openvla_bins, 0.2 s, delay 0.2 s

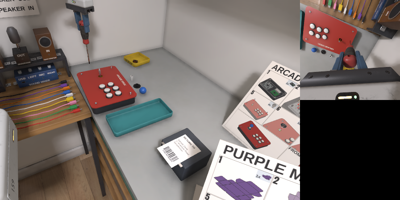R -285 -307 799, -6 76 64, -84 -38 38, 31. Base. Camera 554, 6 -77 -63

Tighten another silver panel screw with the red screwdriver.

138 125 133 132 64 76 50 128 128 128
